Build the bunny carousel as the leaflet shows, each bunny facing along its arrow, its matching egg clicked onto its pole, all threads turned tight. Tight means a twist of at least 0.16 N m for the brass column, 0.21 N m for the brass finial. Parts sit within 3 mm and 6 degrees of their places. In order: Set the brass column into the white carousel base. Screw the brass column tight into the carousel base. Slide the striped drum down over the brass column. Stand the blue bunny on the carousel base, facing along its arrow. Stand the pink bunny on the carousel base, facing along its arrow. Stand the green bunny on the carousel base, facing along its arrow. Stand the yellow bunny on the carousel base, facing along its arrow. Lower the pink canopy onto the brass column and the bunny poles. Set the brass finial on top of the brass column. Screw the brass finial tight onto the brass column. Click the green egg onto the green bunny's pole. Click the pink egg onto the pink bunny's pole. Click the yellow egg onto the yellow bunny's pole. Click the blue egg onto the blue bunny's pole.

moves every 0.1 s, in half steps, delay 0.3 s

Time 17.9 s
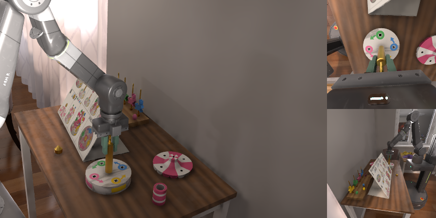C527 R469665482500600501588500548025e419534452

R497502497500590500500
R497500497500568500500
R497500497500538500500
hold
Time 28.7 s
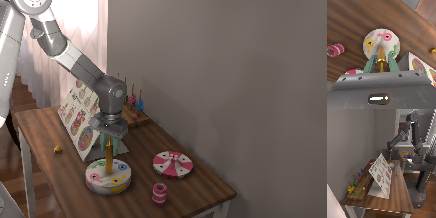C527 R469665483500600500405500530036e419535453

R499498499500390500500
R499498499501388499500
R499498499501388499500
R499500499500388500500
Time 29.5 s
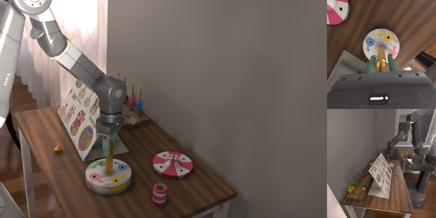C527 R469666482500600500479500402036e419535453

R500500500501432499464
R499500499501462499500
hold
hold
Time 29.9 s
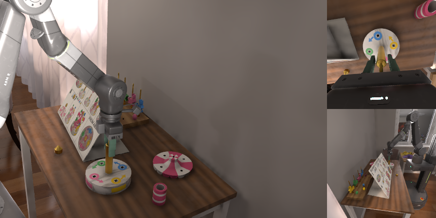C527 R469666483500600500549500413036e419535453

hold
hold
R499498499
hold
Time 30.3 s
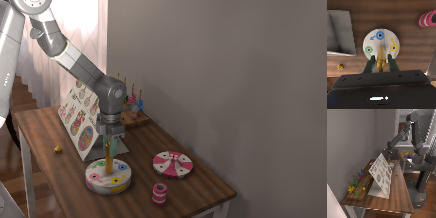C527 R469666483500600500558500418026e419535453

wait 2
R499498499500524500500
R499498499500554500500
R499498499500582500500
R499498499500600500500
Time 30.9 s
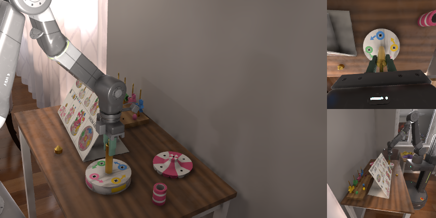C527 R469666483500600500558500418025e419535453

R499498499500608500500
R499498499500612500500
R499498499500612500500
R499498499500612500500
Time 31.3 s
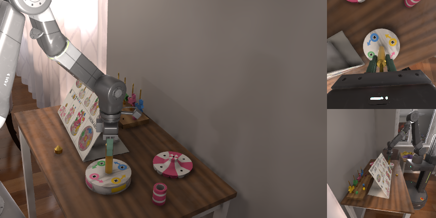C527 R469666483501600500506500400025e419535453

R499498499500612500500
R499498499500612500500
R499498499500612500500
R499498499500612500500
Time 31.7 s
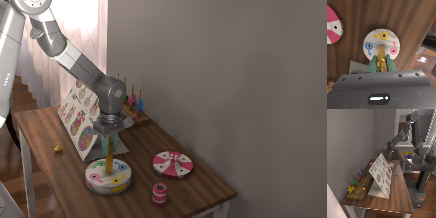C527 R469666483500600500430500429025e419535453

R499498499501610499500
R499498499501610499500
R499498499500612500500
R499498499501612499500
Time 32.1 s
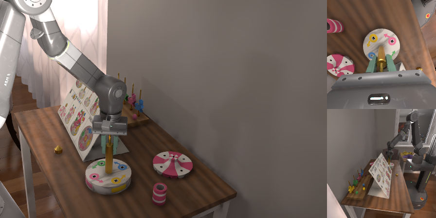C527 R469666483500600500400500504025e419535453

R499498499501612499500
R499498499500612500500
R499498499500612500500
R500498497501612499500
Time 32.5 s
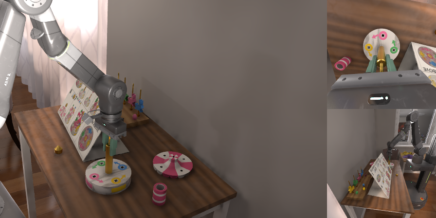C527 R469666483500600500435500576025e419535453

R500498497500612500500
R499498499500612500500
R499498499500610500500
R499498499500610500500
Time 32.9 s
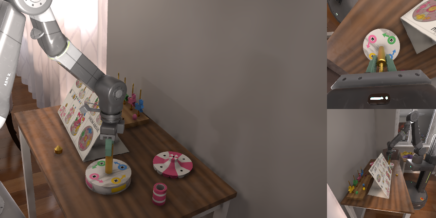C527 R469666483500600500513500599025e419535453

R499498499500612500500
R499498499500612500500
R499498499500612500500
R499498499500608500500
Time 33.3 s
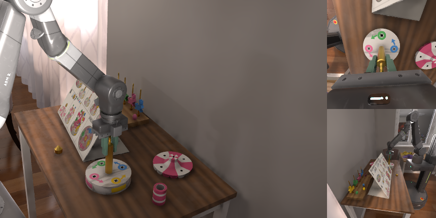C527 R469666483500600500582500557025e419535453

R499498499500590500500
R499498499500568500500
R499498499500538500500
hold
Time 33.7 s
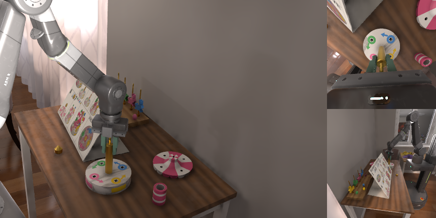C527 R469666483500600500598500479025e419535453

R499498499500502500500
hold
R499498499500500500511
hold
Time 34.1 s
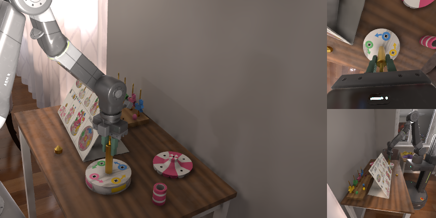C527 R469666483500600500586500449025e419535453

hold
hold
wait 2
R499498499500496500500
R499498499500474500500
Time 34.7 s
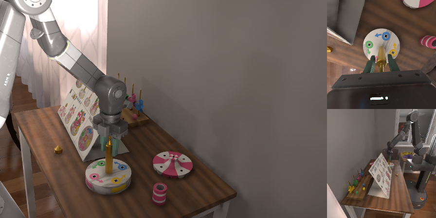C527 R469666483500600500586500449036e419535453

R499500499500446500500
R499500499500418500500
R499498499500398500500
R499498499500388500500
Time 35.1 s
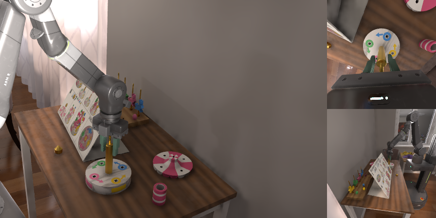C527 R469666483500600500592500461036e419535453

R499498499500386500500
R499500499500384500500
R499500499500384500500
R499498499500386500500
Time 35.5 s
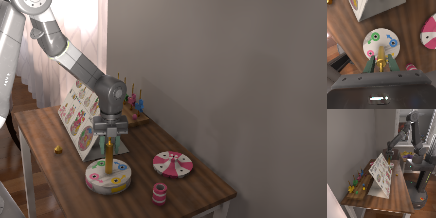C527 R469666483500600500594500535036e419535453

R499498499500390500500
R499498499500406500500
R499500499500430500464
R499500499500462500500
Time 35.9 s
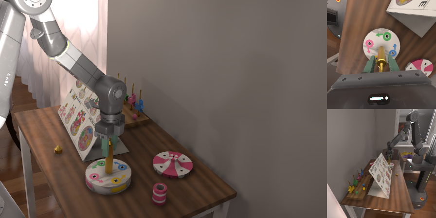C527 R469666483500600500535500594036e419535453

hold
R499498499500498500500
hold
hold
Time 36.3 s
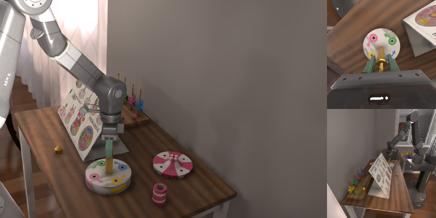C527 R469666483500600500493500600026e419535453

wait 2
R499500499500526500500
R499502499500556500500
R499502496500582500500
R499502496500602500500
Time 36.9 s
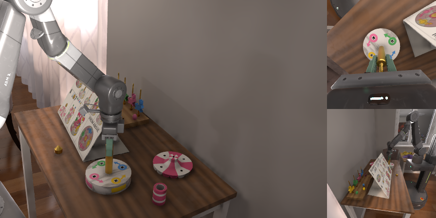C527 R469666483500600500494500600025e419535453

R499502496500612500500
R499502496500610500500
R499502496500594500500
R499502496500572500500
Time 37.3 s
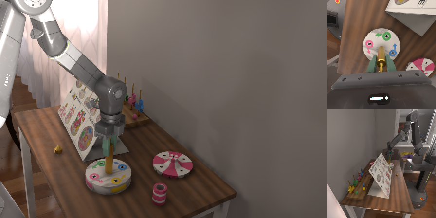C527 R469666483500600500556500583025e419535453

R499502496500540500500
R499502496500516500500
hold
hold
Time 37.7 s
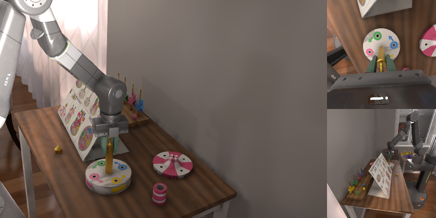C527 R469666483500600500593500536025e419535453

R499502496500502500520
hold
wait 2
R499500499
hold
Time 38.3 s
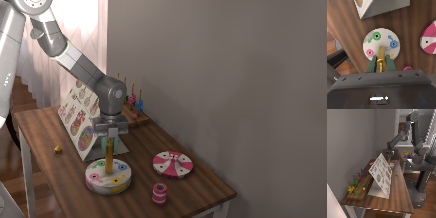C527 R469666483500600500594500534025e419535453

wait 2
R499474499
R499448499
R499432499
R499430499
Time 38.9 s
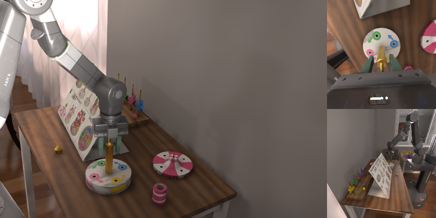C527 R469666482500600500594500533045e420535453

R500428497
R506432495503500500504
R535454482511500503500
R567480467521500508509
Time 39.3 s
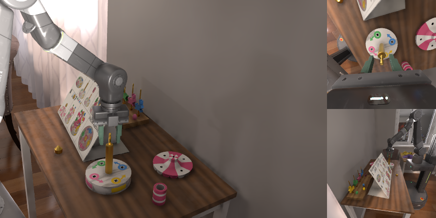C527 R469654482500600500594500533045e413530446

R589508456528500510500
R596528452531500510504
R595540453531500510500
R591544454529500509504
